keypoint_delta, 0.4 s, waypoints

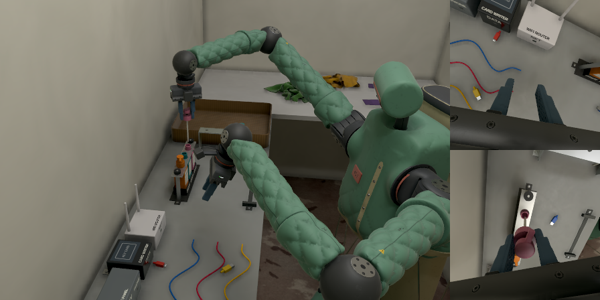R -142 687 1457, 0 100 0, 96 0 30, 32. L -52 744 1041, -42 91 5, -2 -7 100, 37. Camera 948, 0 50 87, 100 0 0

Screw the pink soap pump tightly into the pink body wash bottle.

R499564500530501509470501490 L500500500
